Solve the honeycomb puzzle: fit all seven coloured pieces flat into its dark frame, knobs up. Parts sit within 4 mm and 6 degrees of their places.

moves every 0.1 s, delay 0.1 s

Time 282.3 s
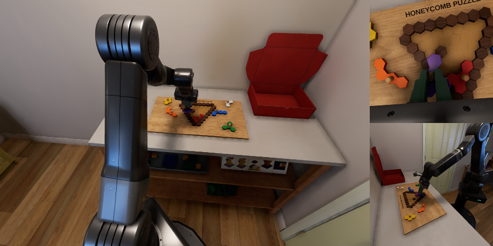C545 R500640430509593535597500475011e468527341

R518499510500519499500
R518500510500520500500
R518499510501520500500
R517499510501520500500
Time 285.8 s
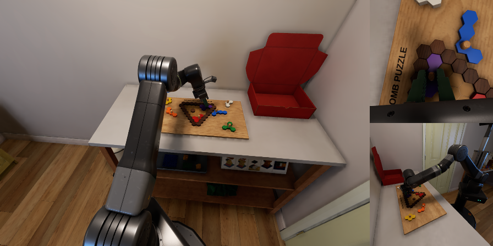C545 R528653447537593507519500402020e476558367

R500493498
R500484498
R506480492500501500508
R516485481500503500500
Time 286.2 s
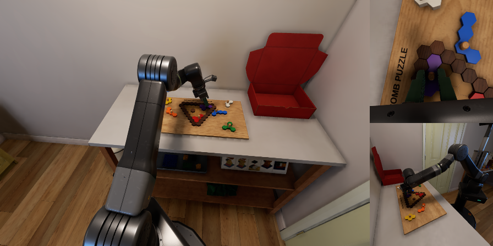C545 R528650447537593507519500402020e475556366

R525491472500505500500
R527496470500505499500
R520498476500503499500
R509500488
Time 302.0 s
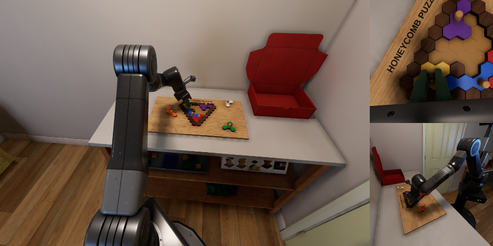C545 R501653448534592518548500412011e462549362

hold
R500493499
R500483499
R495478496501502500508
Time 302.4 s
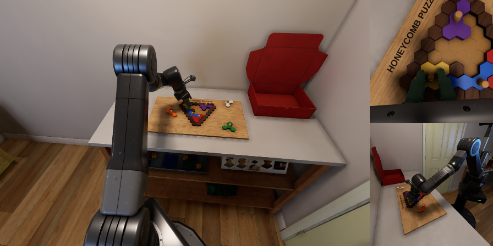C545 R501651447534592518548500412020e462548362

R487479491500504500500
R477485485500505500500
R467490479500506500500
R460495475500507501500
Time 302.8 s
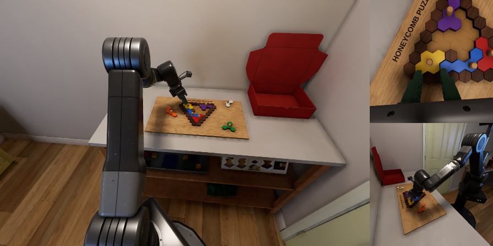C545 R494644443535592517543500410028e459543357

R458498474500508501500
R463503477499508501500
R472507482499506500500
R484507489500504500500
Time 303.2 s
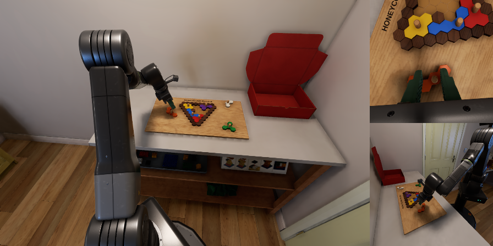C545 R478644434536593512532500405028e450537352

R493503494
hold
hold
hold
R503506500
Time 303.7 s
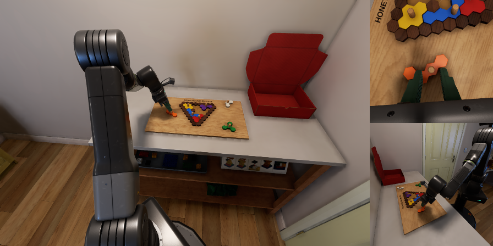C545 R475646432536593511530500405028e448537352

R506513500
R506514500
R504511500500500500472
R502507500
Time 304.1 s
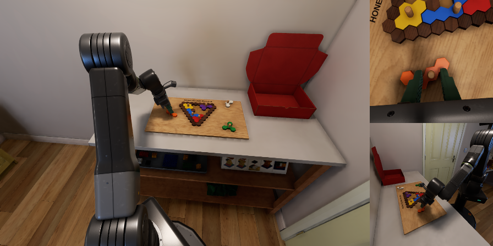C545 R477651432536593511530500405028e449539354

hold
hold
R500499498
hold
hold
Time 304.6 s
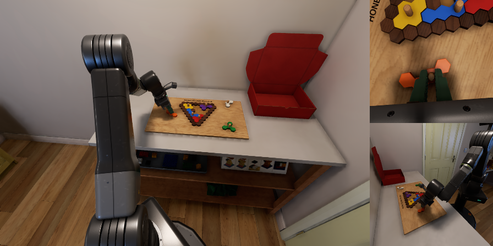C545 R477653432536593511530500405011e449540355

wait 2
R500491499
R501483499500499500500
R504477499500495500500
R507476500500490500500
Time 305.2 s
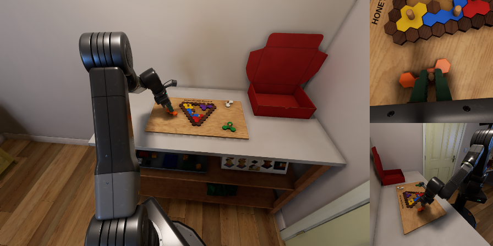C545 R477648432536593512531500405011e449538353

R512479500500485500500
R517485501500482500500
R520491501500482500500
R521495501500482500500
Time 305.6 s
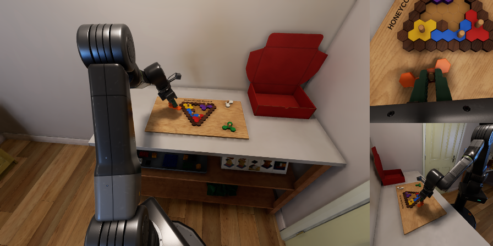C545 R483641433532593519552500415011e453533348

R521496501501482500500
R521497501501482500500
R522498501500481500500
R522499501500481500500
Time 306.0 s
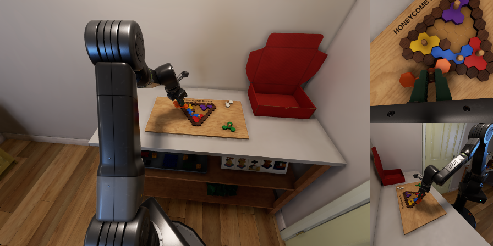C545 R493640434526593528573500432011e459531346

R521499501500482500500
R521498501500482500500
R521499501500481500500
R521499501500481500500
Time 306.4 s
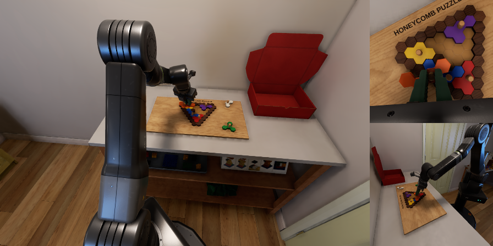C545 R502639435517593534589500455011e466531345

R521499501500482500500
R521499501500482500500
R521499501500481500500
R521499501500481500500
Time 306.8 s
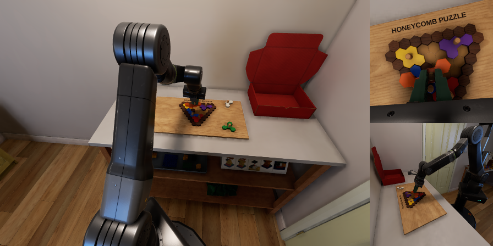C545 R512640436505593537599500485011e475532346

R521500501500481500500
R521501501500481500500
R520503501500481500500
R517505500501482500500
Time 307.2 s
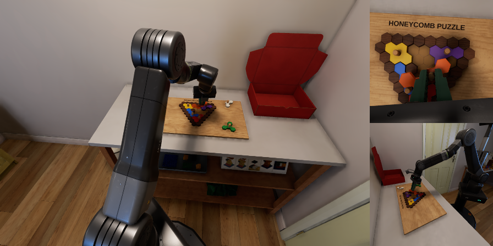C545 R520640437496593537600501510011e481535347

R513510500501484500500
R510514499500487499500
R505516499500492499500
R501515499
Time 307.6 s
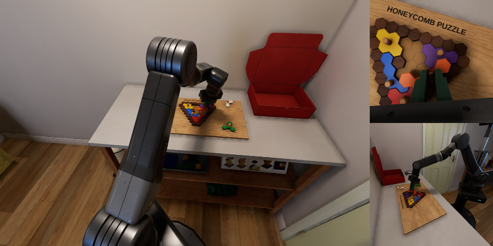C545 R526646437488593536595500532011e488542351

R499509499500500500500
hold
hold
R500500499
R500502500500501500500
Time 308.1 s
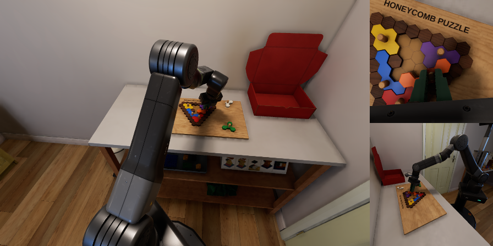C545 R526649437488593536595500532011e489543352

R500504500
R500506499
R500507498
R500508499500499500500
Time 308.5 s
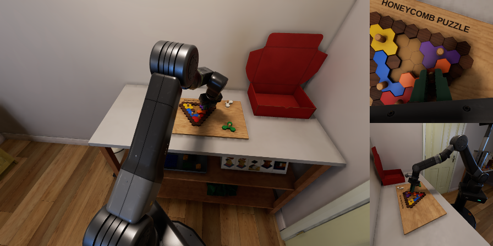C545 R526650437488593536595500531011e489544352

R500503499
hold
hold
R499500499500500500510
R499500499500500500509
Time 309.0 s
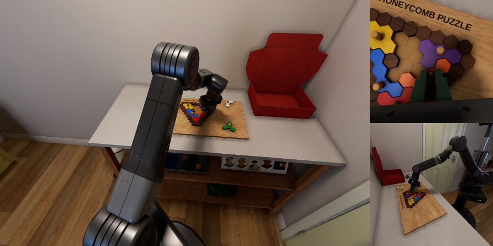C545 R526653437488593536595500532011e490545353

hold
hold
R500497499
R500489499
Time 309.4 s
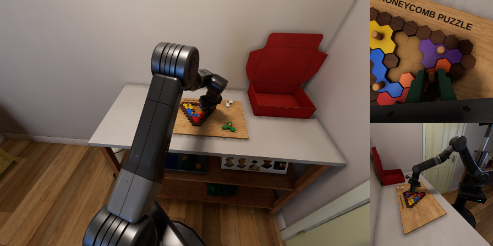C545 R526653437488593536595500532020e490545353

R501480500500501500508
R507477503500504500500
R516480507500508500500
R527486513501512500500
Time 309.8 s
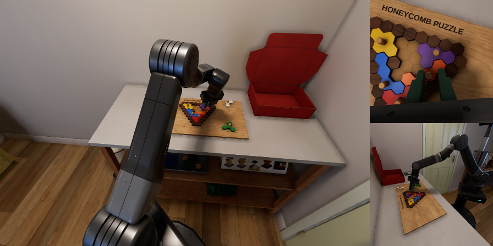C545 R528645438489593536596500528020e489542351

R535491517501514500500
R541496519500515500500
R544498520500515500500
R543501520501515500500
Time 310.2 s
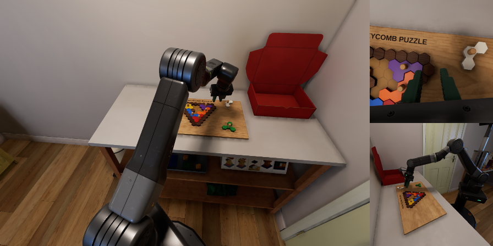C545 R544642446497593538600500507028e494549354

R539503518501515499500
R530507514501513499500
R520510510501511500500
R510507505501507500500
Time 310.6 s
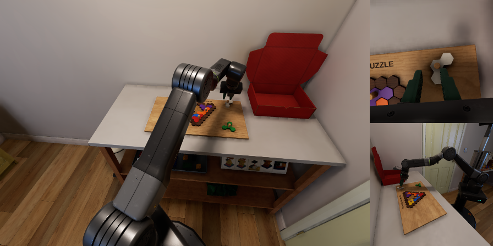C545 R559645453505592538599500487028e501562360

hold
hold
hold
hold
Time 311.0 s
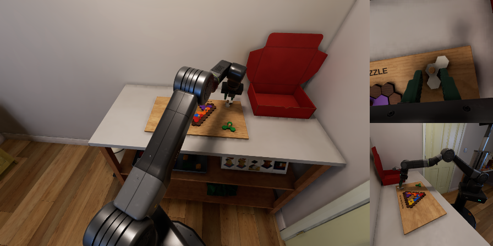C545 R561646454507592538598500483028e502565361

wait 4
R500507502
R501513505
R501515505
R501511503500500500472
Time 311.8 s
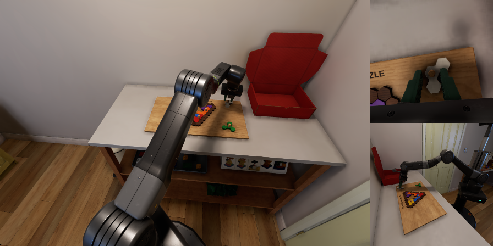C545 R561651456506592538598500483028e503569363

R500507501
hold
R499499499
hold
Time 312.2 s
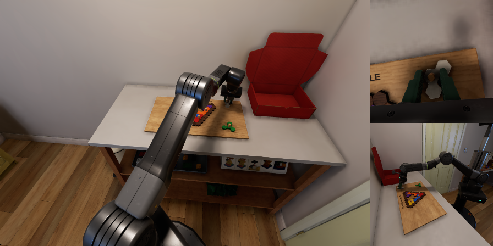C545 R562653457506592538598500483016e503571364

hold
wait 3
R500492499
R499483499
R496476498500505499500
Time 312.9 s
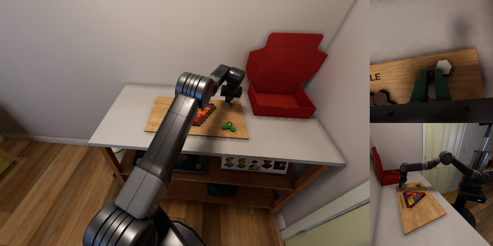C545 R562652457506592538598500483011e503571364

R491476497500512500500
R486480497500516500500
R483486496500518500500
R480491496500520500500
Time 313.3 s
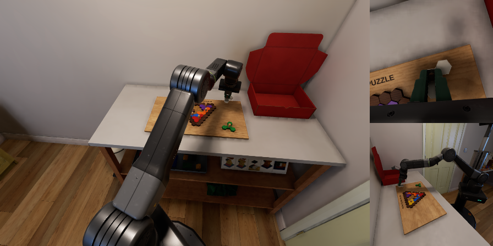C545 R558642456512592537595500468011e498563362

R478495496500520500500
R477497495500520499500
R477498495500520499500
R477498495500520500500
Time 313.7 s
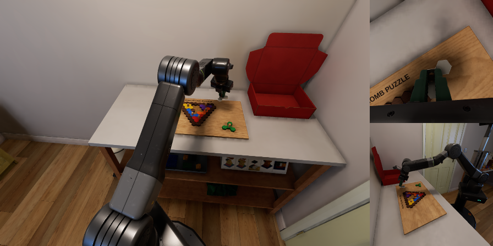C545 R549640454523592532581500442011e490556361

R478499496500520500500
R478499495500520500500
R477499495500519500500
R477499495500519500500
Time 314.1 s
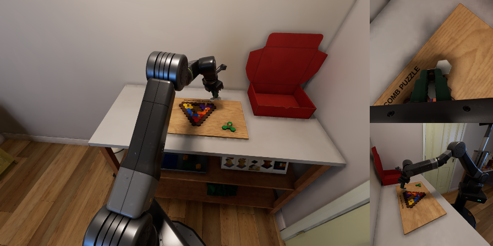C545 R539640453532592522557499418011e481553362

R478499494500520500500
R478500495500520500500
R478500495500520500500
R477500495500520500500
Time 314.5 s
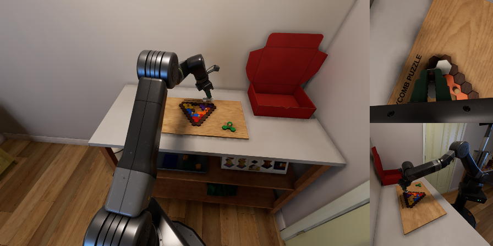C545 R529640451537592512531499405011e474554364

R477501495501520500500
R479502495500520500500
R481504495500519500500
R485509496500517500500
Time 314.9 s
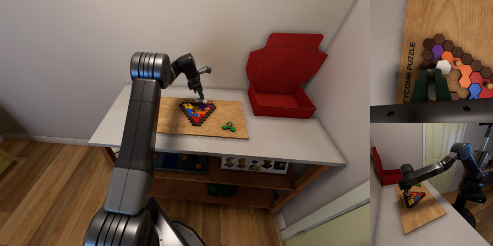C545 R521641450539592502505500400011e470556366

R490513497500514500500
R495516497500508501500
R498515498
R500509498
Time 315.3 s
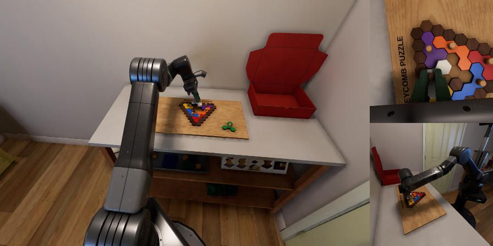C545 R516646448539592493485499401011e468561369

hold
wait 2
R500499499
R500500499
R500501499
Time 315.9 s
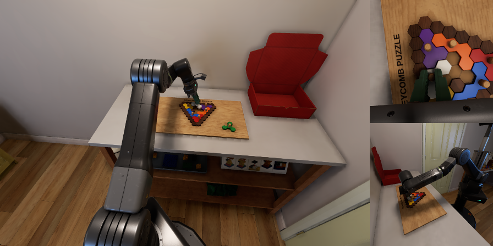C545 R516649448538592494485499401011e468562370

R500503498500501499500
R500504498
R500506499501500500500
R500506499501499500500
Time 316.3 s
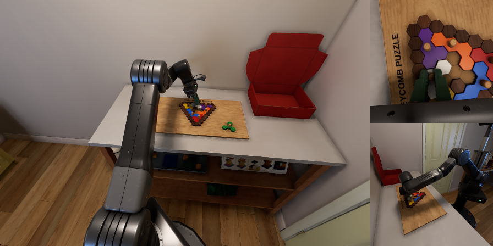C545 R516651448539592493484500401011e468563370

R500507499500498500500
hold
hold
R500500499500500500510
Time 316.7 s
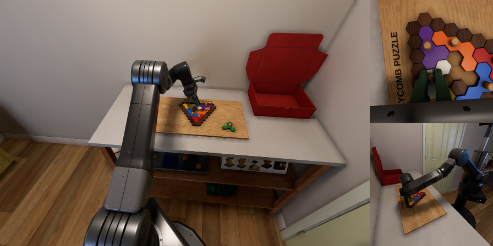C545 R516653449539592494486500401011e468563371

R500500499500500500509
hold
hold
R500496499
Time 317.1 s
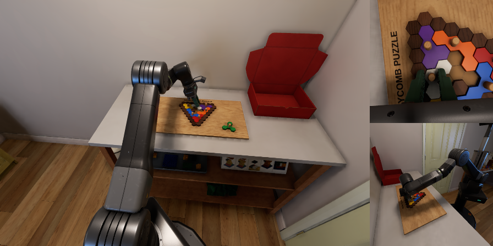C545 R516653448539592494486499401021e468564371

R500488499
R501480498500500500508
R505475492500496500500
R511476486501491501500
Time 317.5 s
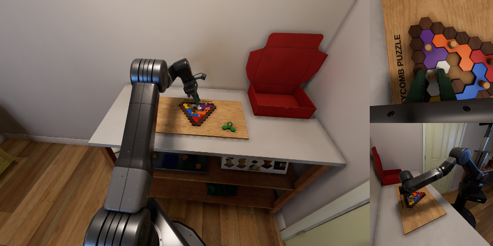C545 R516648448539592494486499401022e468562370

R518481477501487501500
R524488470500486500500
R529493465500485500500
R530496462500485500500
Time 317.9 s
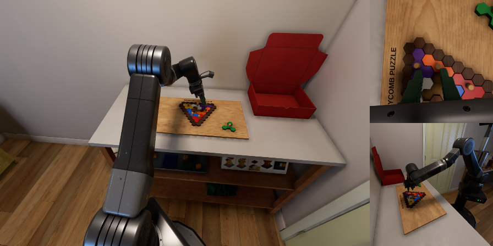C545 R527641436539592503509500400028e474545358

R531497461500485501500
R531498461500485501500
R531500461500485500500
R530501462500485500500
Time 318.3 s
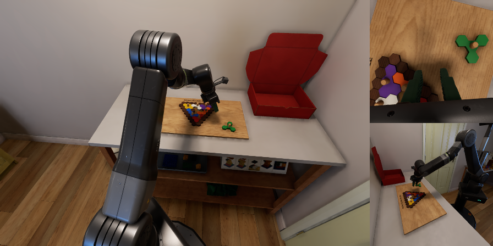C545 R539640422536592511529500404028e479537349

R529503464499485500500
R526505468499485500500
R520510475500486500500
R513514482500489500500
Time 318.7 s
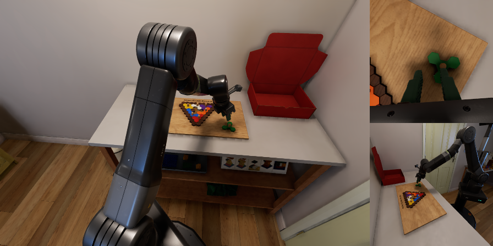C545 R551642407533593519550500413028e486531340

R506510490500494500500
hold
hold
hold
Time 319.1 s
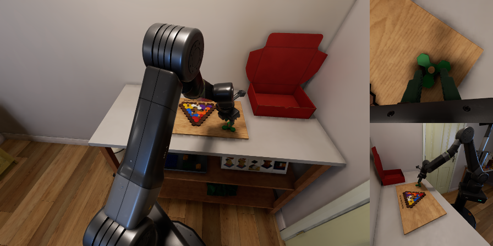C545 R553646404531593522556500417028e490531338

R502507501
R504514503
R504515503
R502511502500500500472
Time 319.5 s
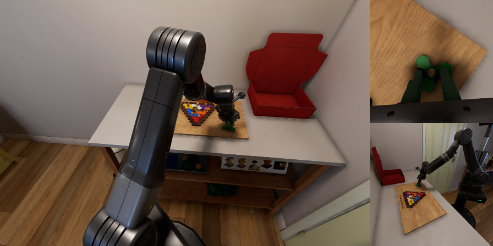C545 R554650405531593521556500417028e491533340

R501506500
R500502499
hold
hold
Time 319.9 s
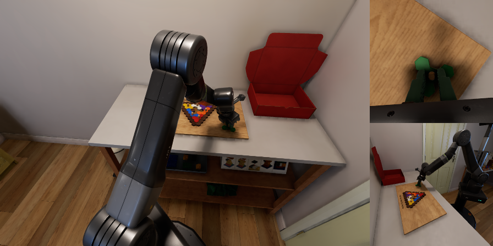C545 R555653405531593521556500417012e492535342

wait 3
R499492500
R498483501500499500500
R493477505500494500500
R485476511500489500500
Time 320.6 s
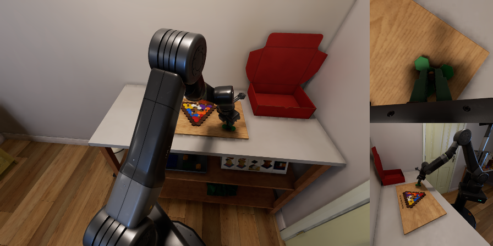C545 R555649405531593521557500418011e491534341

R475480519500485500500
R466485526500483500500
R461492531500482500500
R459496533500481500500
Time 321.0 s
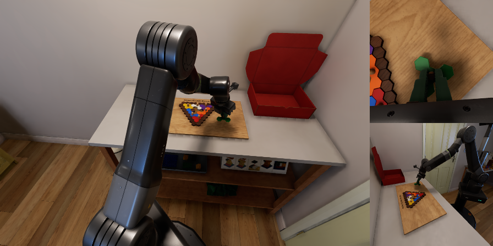C545 R545641413526593527572500431011e486530339

R458498533500481500500
R458500533500481500500
R460502531501481500500
R464505528501482501500
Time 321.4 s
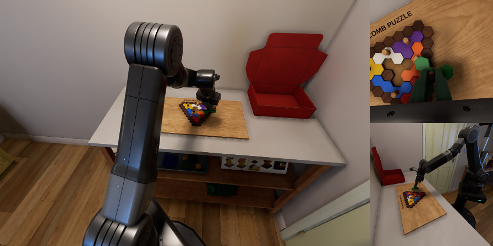C545 R527640428518593533589499454011e479532344

R472509521500484501500
R480514514500487500500
R489516507501492500500
R497515501
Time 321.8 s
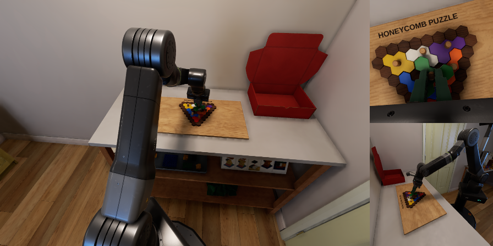C545 R515645438509593536597500477011e476536349

R501509499
hold
hold
hold
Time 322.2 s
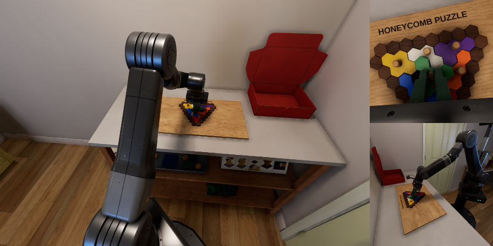C545 R514649439508593537598500479011e476538351

R500500498
R500502499
R500504499
R500505499
R499507499
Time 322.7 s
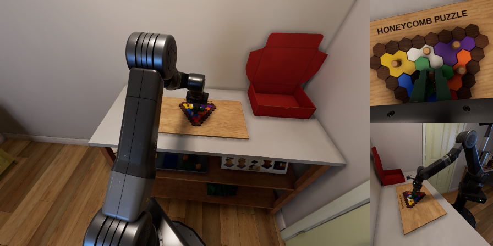C545 R514650439508592538598500479011e476538352

R499510499
hold
R499510499
hold
hold
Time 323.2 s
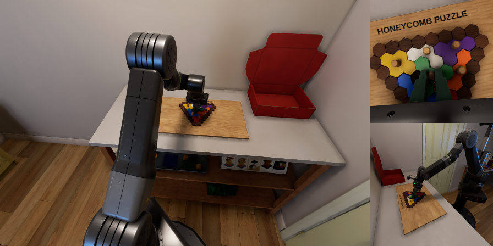C545 R514650439509592538598500479011e476539353

R500504500
R500498500
R499488500
R499489500
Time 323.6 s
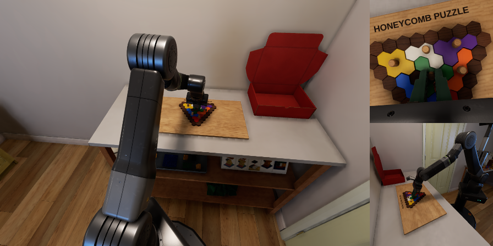C545 R514651438508593536598500479011e476539352

R500494499
hold
hold
hold
